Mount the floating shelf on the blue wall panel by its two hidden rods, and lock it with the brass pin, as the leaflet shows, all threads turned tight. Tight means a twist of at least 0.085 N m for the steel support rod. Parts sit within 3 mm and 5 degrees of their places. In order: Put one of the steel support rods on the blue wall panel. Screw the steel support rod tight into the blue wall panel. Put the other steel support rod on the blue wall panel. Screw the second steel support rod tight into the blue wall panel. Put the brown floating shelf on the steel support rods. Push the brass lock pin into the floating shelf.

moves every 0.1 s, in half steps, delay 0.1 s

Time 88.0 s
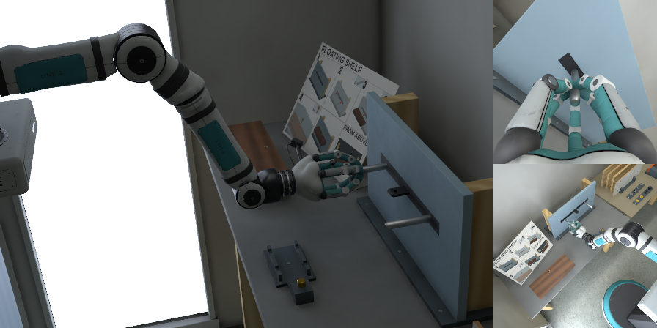C528 R542707628598500519519517403009t500487645i512496645m508510645r493510645l488497646e433618604

R494498498602500521500
R492498498603500519500
R492498498603502519500
R492498498600500521500
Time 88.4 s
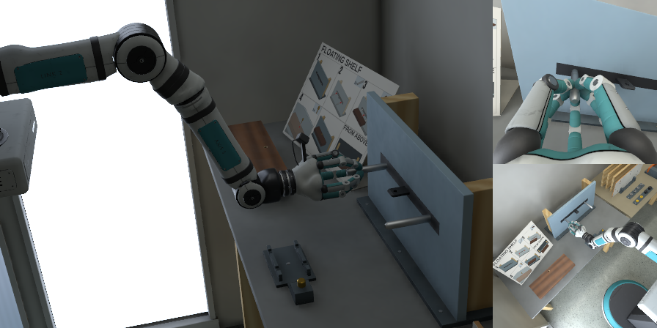C528 R543707628598500519511582443009t500487645i512496645m508510645r493510645l488497646e433618604

R492498498571500514500i472512477l533505474
R492498498532500506500
hold
hold
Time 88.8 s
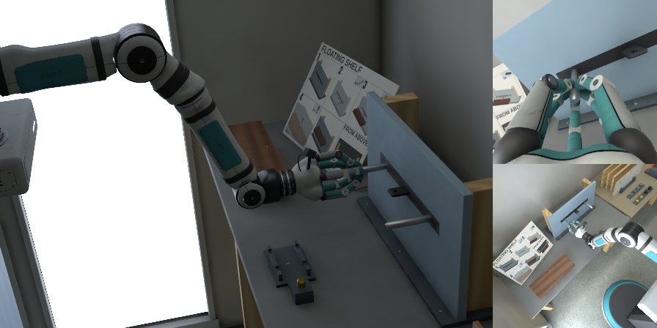C528 R543707628598500519503598482009t500487645i512496645m508510645r493510645l488497646e433618604

R492498498498500499500t500519487i475511480m483479480r514476480l530506477
R492498498496500499500t500509495i488505492m492490492r507488492l515502491
R492498498490500499500t500499500i499500500m500499500r501500500l501500500
R494498498478500495500i501500500m501500500r500501500l499500500
R494498498447500490500m500500499
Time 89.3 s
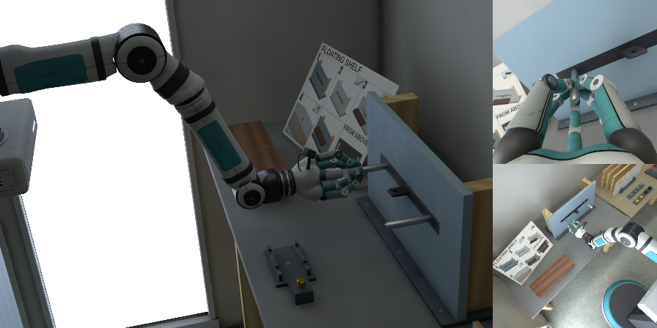C528 R542707628598500519504597477013t500485646i513495646m509511646r492511646l487496647e433618604

R496498499413500484500t500500499i500500499m500500499r500500499l500500499
R497498497400500479500t500499499i501499499m501501499r499501499l499500499
R499498497398498479500t500494499i505497499m504505499r497505499l494498499
R499496497397500481500t500492501i507497500m505506500r496506500l492497500
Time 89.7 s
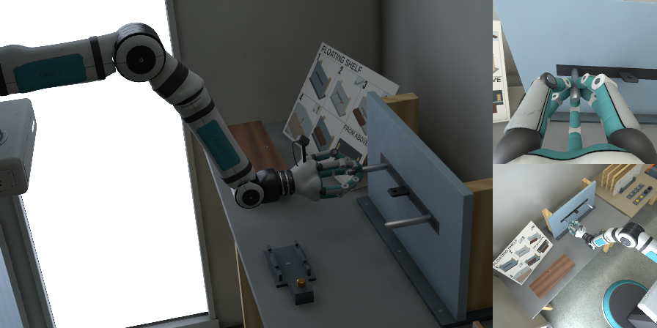C528 R542708628598500519515564425016t500484645i515495645m509513645r491512645l485496646e433618604

R499496497395500480500i506498501m504505501r496505501l494497501
R499498497396498478500t500497501
R499498497398498479500t500500501i501500501m500501501
R499498497398500479500r499501501
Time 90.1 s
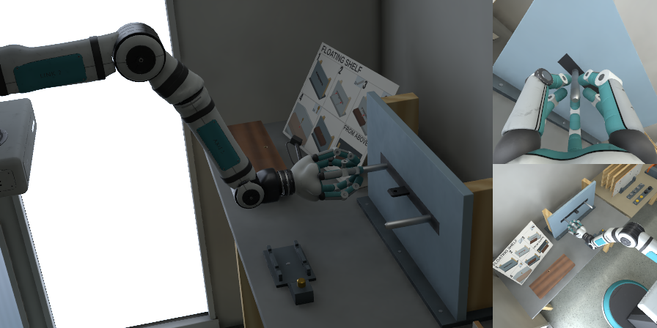C528 R542708628598500519519490402029t500477646i521493646m514518646r487518646l479493646e433618604

R499496497398500479500
R497498497397500481500
R497498497397500481500
R498498499395500480500
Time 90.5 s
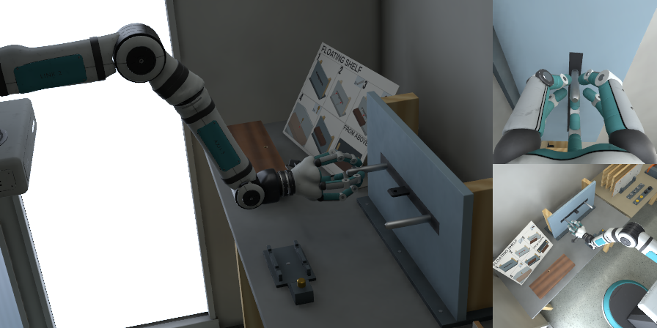C528 R542707628598500519512422438030t500478647i522493646m513518646r487519647l479493646e433618604

R499496497396500478500
R499496497398500479500
R499498497397500481500
R498498499397500481500
